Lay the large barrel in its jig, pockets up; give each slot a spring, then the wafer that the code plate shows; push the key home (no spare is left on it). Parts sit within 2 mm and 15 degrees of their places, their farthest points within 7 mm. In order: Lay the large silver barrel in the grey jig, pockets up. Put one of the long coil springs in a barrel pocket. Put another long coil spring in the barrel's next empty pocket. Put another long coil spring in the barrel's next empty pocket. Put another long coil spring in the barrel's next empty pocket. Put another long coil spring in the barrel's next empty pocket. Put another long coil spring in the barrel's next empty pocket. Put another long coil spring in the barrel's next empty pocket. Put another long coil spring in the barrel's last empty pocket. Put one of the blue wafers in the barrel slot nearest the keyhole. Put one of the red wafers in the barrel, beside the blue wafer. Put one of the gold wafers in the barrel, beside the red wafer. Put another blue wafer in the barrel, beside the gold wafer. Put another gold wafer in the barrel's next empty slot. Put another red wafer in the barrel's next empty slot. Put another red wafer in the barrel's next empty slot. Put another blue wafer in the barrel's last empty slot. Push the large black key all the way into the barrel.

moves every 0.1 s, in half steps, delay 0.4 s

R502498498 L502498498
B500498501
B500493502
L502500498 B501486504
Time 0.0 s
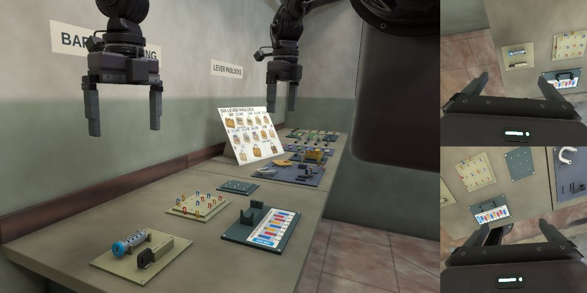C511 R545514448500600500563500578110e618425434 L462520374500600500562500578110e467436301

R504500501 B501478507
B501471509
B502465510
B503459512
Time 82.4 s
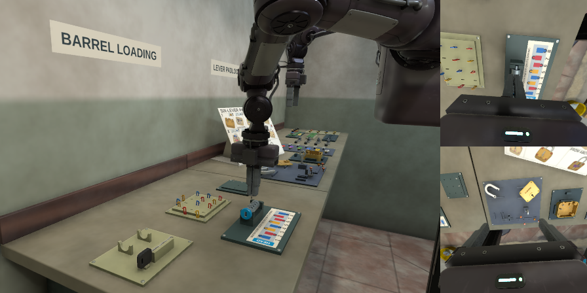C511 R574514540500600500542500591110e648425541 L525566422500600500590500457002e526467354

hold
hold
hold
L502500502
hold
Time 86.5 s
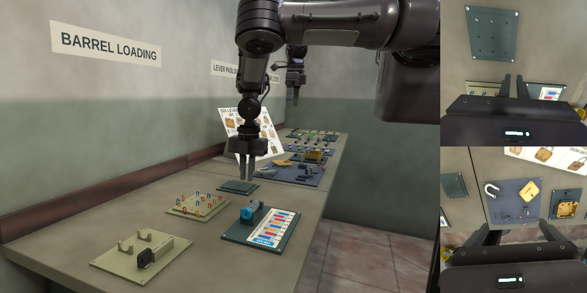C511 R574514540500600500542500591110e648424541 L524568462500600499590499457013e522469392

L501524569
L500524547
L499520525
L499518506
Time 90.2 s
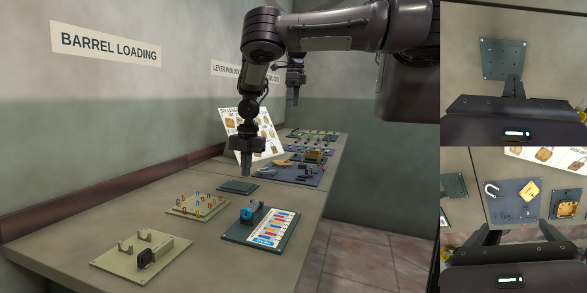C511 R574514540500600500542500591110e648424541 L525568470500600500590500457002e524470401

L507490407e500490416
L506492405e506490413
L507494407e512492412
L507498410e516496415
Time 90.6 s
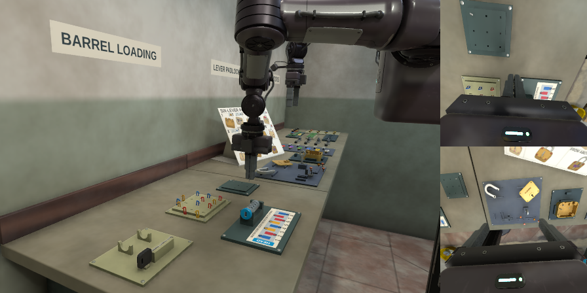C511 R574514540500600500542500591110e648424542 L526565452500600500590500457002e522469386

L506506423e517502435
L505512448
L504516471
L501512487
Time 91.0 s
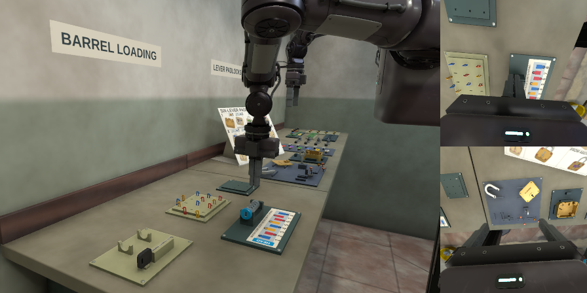C511 R574514540500600500542500591110e648425541 L527563432500600500590500457002e523466366

L502506498
L502504500
L502502500
hold
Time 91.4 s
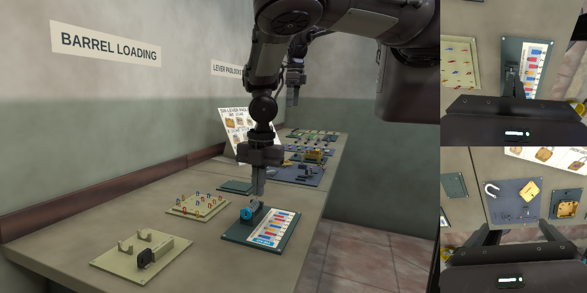C511 R574514540500600500542500591110e647424541 L528566422500600500590500457002e526467355

hold
hold
hold
L502500500
L502500502
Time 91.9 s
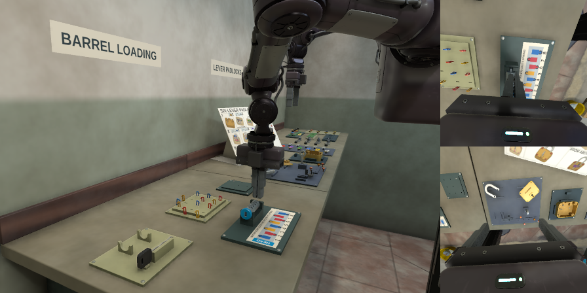C511 R574514540500600500542500591110e648424541 L528567422500600500590500457002e526468355

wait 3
L500502498
L500504498
L502506498
L502506498
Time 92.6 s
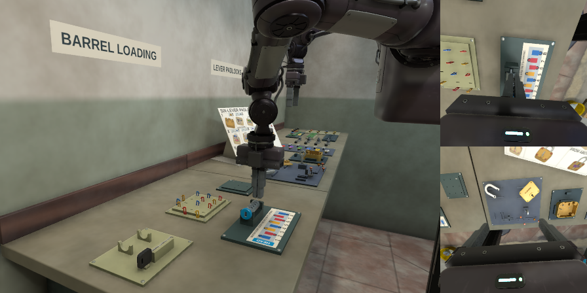C511 R574514540500600500542500591110e648424541 L528567422500600500590500457002e526468355

L502504498
L502504498
L502504498
L502504500
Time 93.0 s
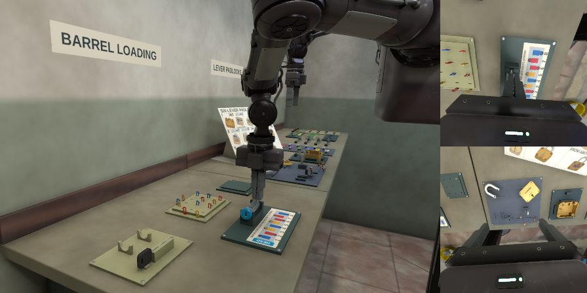C511 R574514540500600500542500591110e648424541 L528568422500600500590500457002e526468355

hold
hold
L502498498
hold
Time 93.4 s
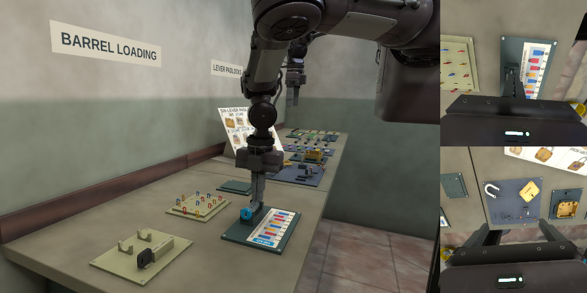C511 R574514540500600500542500591110e648424541 L528569422500600500590500457002e526469355

L502498498500500500511
hold
L502500500
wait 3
L502498498
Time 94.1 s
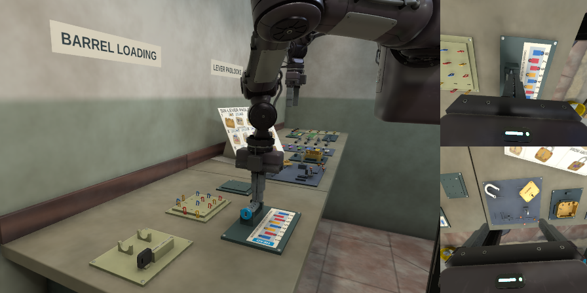C511 R574514540500600500542500591110e648424541 L528570422500600500590500457002e526469355

L502490498
L500482498
L490480502500510502500
L477482507500524502500
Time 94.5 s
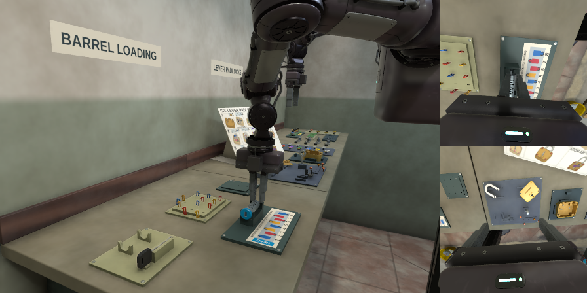C511 R574514540500600500542500591110e648424541 L528570422500600500590500457013e526469355

L460488513500544500500
L448494517498562500500e491484526
L443500518498574502500e491482533
L442502517498578502500e491484537
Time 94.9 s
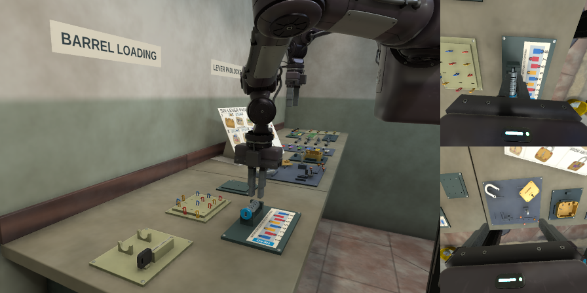C511 R574514540500600500542500591110e648424541 L526566422500600500588500452013e526468355

L442504517500580502500
L443506518500580502500
L443510518500578502500
L443512518500578502500
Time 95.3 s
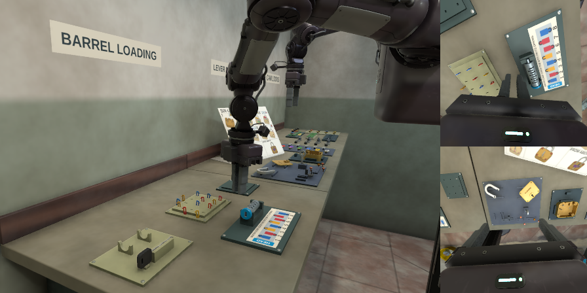C511 R574514540500600500542500591110e647424541 L514566426499600499555500416013e524465360

L444518516501572504500e495494542
L448520515501562504500
L460522513500542502500
L475526507500520500500
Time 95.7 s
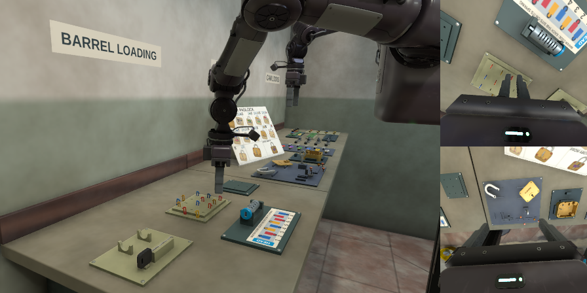C511 R574514540500600500542500591110e648424541 L499568431498600500489500401013e523463369

L488524503502508502500
L498518498
L501510496
L503506497
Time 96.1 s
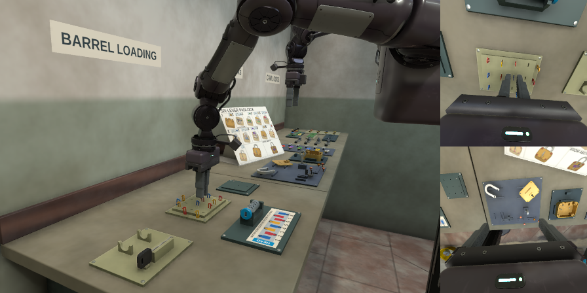C511 R574514540500600500542500591110e648424541 L491573434497600501459500409013e522463376

hold
hold
hold
hold
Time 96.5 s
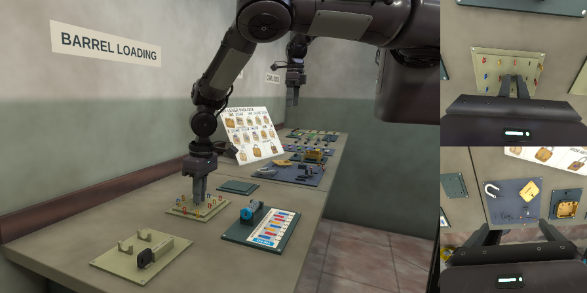C511 R574514540500600500542500591110e648424541 L489576434496600502457500410013e522465377

hold
hold
hold
hold
L502498498500500500487
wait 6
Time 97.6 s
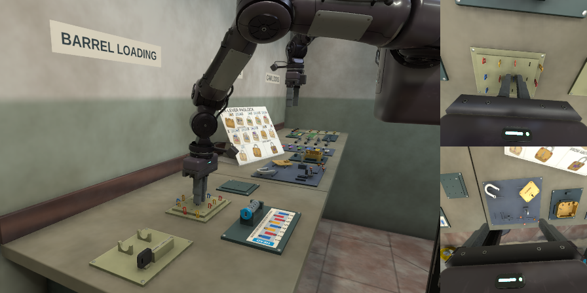C511 R574514540500600500542500591110e648424541 L490577434496600502457500410013e522466377

L502496500
L502492500
L502486498
L503476497500496500500
L509466494500488500500
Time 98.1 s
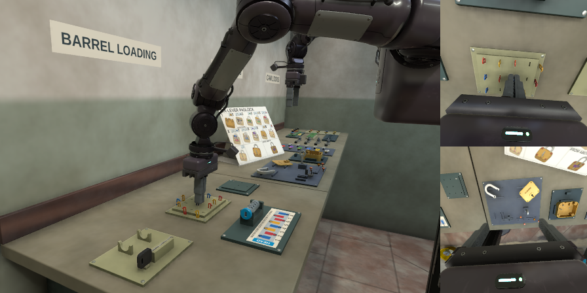C511 R574514540500600500542500591110e648424541 L490576434496600502457500410001e522465377

L515462486500472500500
L524466480500444498500
L528470478500422498500
L528476478500414498500e503500477
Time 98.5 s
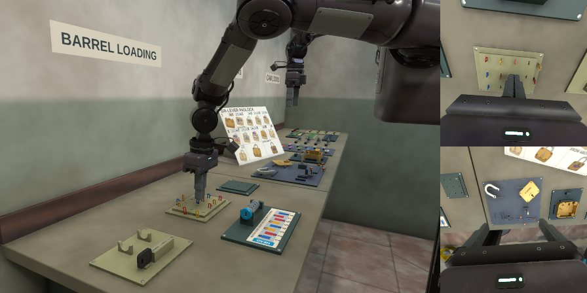C511 R574514540500600500542500591110e648424541 L490573434496600502459500409001e522464377

L530482477500410498500
L528486478500410500500
L530488477500410498500
L530488479502408498500
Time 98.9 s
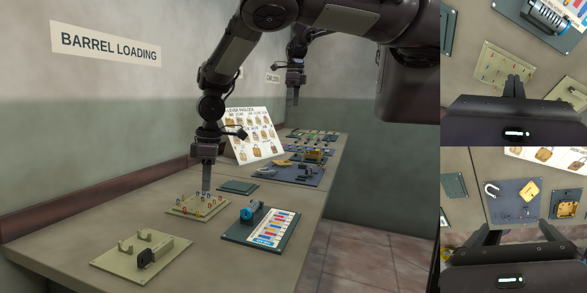C511 R574514540500600500542500591110e648424541 L496565430497600500513500401001e523462368

L530490479502408500500e506508478
L528492478500408500500e506504478
L528492478500408498500e506496480
L530494479502408498500e508496478
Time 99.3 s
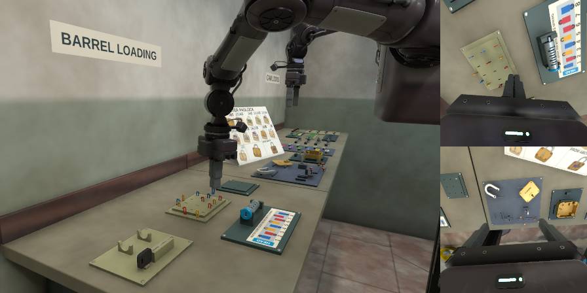C511 R574514540500600500542500591110e648424541 L502562425499600499574500433001e524465361

L528494480502408500500e509502476
L530496479500406500500e508508478
L530496477500406500500
L530498477502408500500
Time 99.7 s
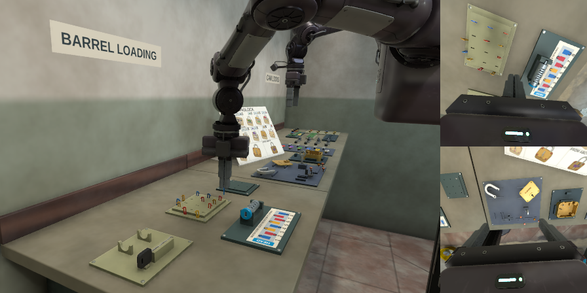C511 R574514540500600500542500591110e648424541 L508561421500600499600500497001e526465355

L530502477500416500500
L528504480500428500500
L523508485500446500500
L518514488500468500500e504504491
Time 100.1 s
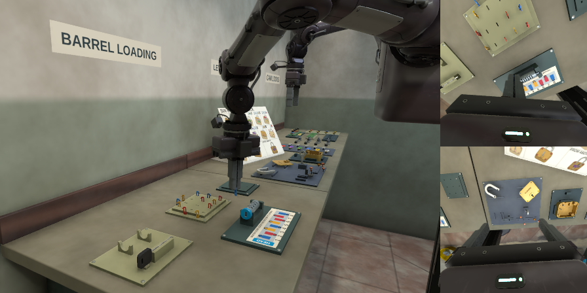C511 R574514540500600500542500591110e647424542 L514560416500600500577500563001e529467348

L512516491500486500500e501502496
L507512494e500504498
L502508498e497502505
L502506500
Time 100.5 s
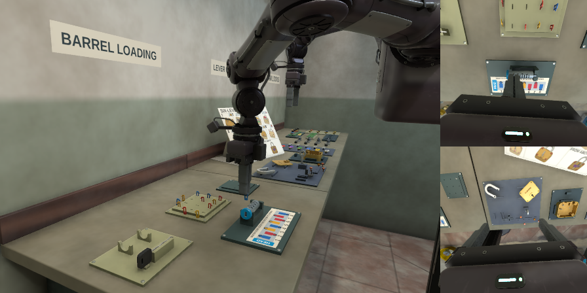C511 R574514540500600500542500591110e648425541 L519562412500600500545500589001e531469344

hold
hold
hold
hold
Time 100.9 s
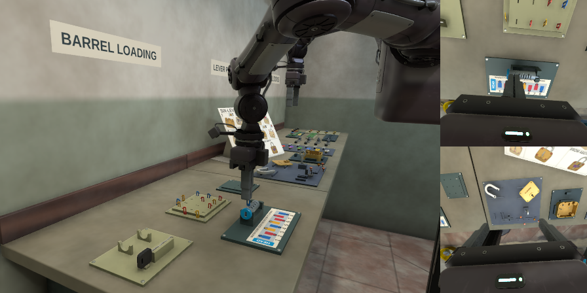C511 R574514540500600500542500591110e647424541 L520565412500600500543500590001e531470344

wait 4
L502502500
L502504500
L502504500
hold
L502500500
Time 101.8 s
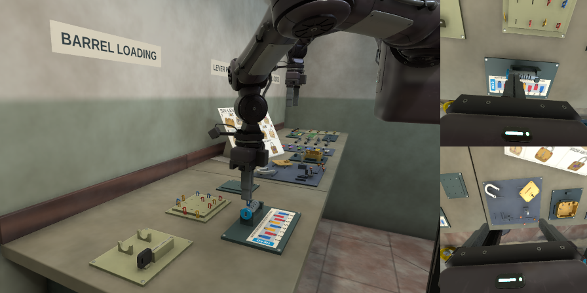C511 R574514540500600500542500591110e647424542 L520565412500600500544500590001e531470344

L502500502
L504502499
L504504499
L503502497
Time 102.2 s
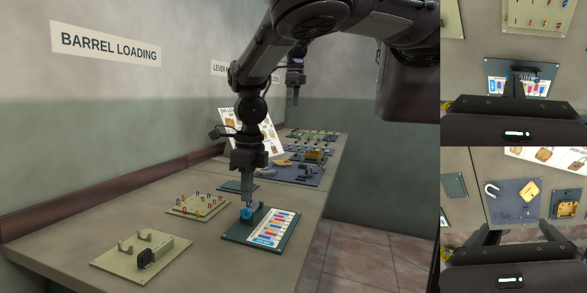C511 R574514540500600500542500591110e647424542 L520566412500600500544500590001e530470345

L505500495
hold
hold
Re497510495 L504506499e500514502
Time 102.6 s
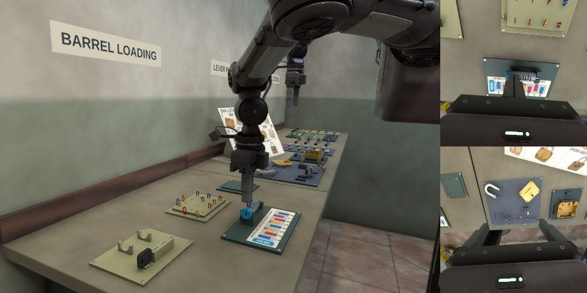C511 R574514540500600500542500591110e647424542 L520566412500600500544500590001e530471345

L502510500
L502508500
L502504502500500502510
L502504500500500502508
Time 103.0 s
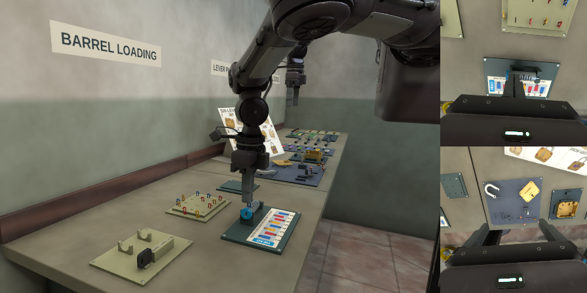C511 R574514540500600500542500591110e648425541 L520567412500600500544500590001e531472344

hold
hold
hold
hold
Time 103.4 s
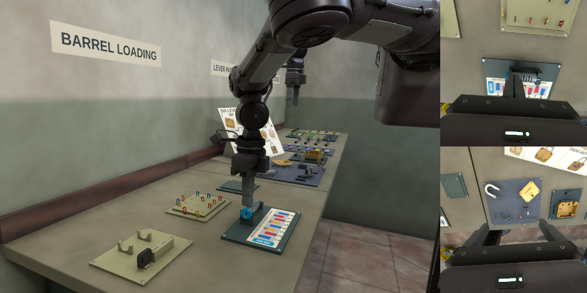C511 R574514540500600500542500591110e648425541 L521569412499600500544500590001e531473345

L502496500
L502490500
L498482500500500500505
L484480512
L465482528
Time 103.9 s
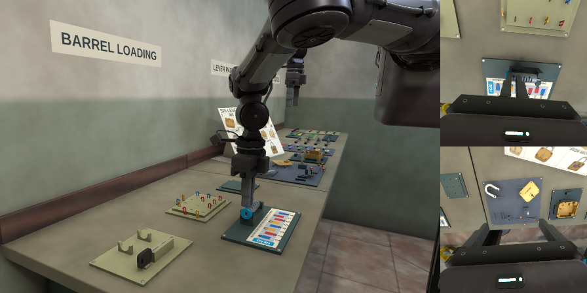C511 R574514540500600500542500591110e648425541 L521569412500600500544500590009e531473344

L442494545502500502500
L424508557503500503500e473500563
L423522560501500504500e472504578
Re496500501 L430530554501500504500e477512574
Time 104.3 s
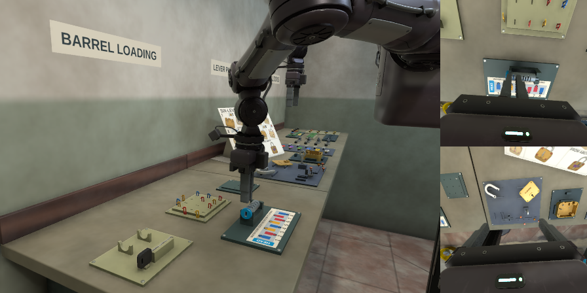C511 R574514539500600500542500591110e648425541 L518565414500600500543500590009e529472347

L451534537e484518559
L472534520
L490526508
L500520500
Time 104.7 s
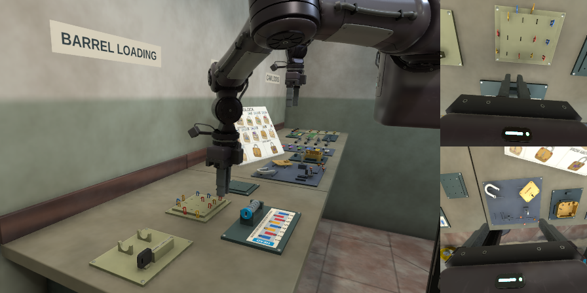C511 R574514540500600500542500591110e648426541 L501568427498600501543500590014e524473362

L502512498
L502506498500500502500
hold
hold
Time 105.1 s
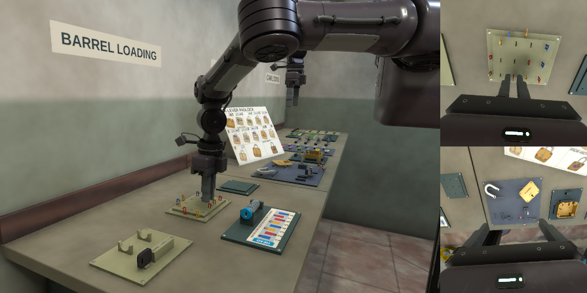C511 R574514540500600500542500591110e648426541 L496575431498600501543500590014e523476368

hold
hold
hold
hold
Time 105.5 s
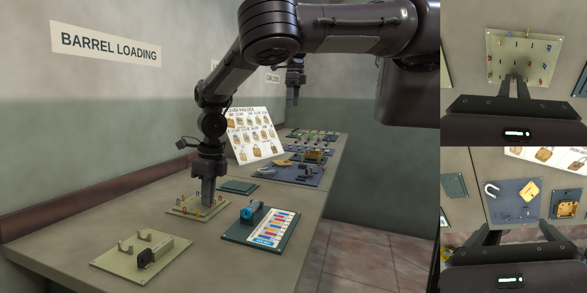C511 R574514540500600500542500591110e648426541 L496576431497600501543500590014e523477367

hold
hold
L502498498500500500486
hold
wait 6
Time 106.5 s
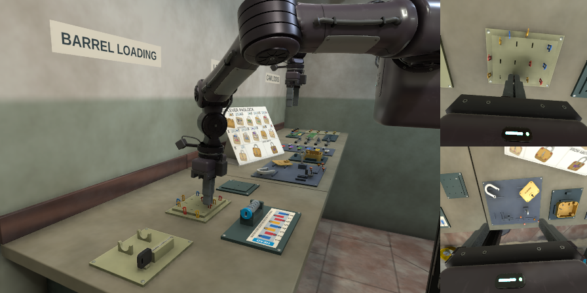C511 R574514540500600500542500591110e648426541 L496576431497600501543500590001e523476367

L502494500
L502486500
L505474495
L512460491
L525450482
L546448468500500498500
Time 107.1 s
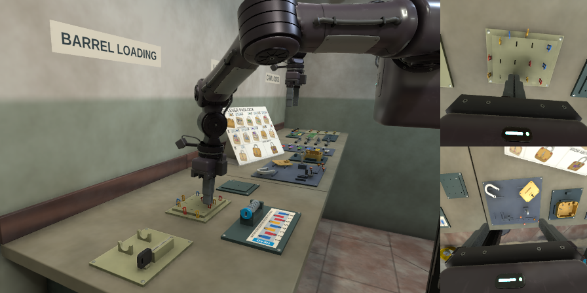C511 R574514540500600500542500591110e648426541 L496576431497600501543500590001e523476367

L562454456e515478448
L571466450499500496500e519482445
L571480450e520478451
L566494453497500497500e517482464
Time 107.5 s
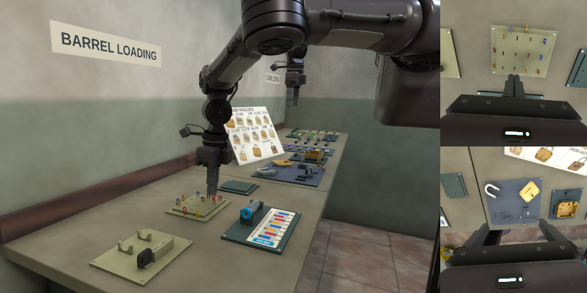C511 R574514540500600500542500591110e648426541 L501565427497600501543500590001e524472360

L553504462e514498470
L534514476500500498500e508506482
L518518488
L507514496
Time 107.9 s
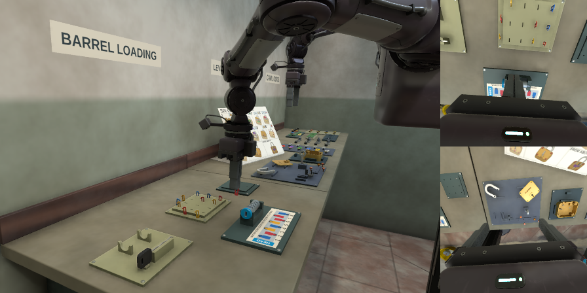C511 R574514540500600500542500591110e648426541 L515560418498600501543500590001e528468350

L503510497
L502504500
L502502500
hold
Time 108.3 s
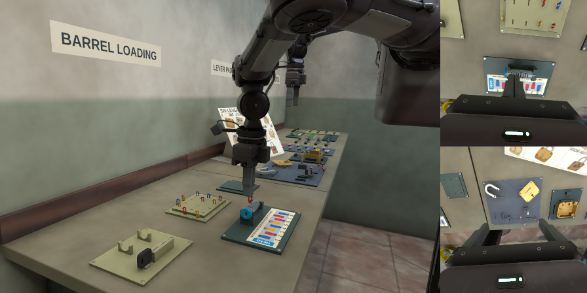C511 R574514540500600500542500591110e648425541 L521563414500600500543500590001e530468345

hold
hold
hold
hold
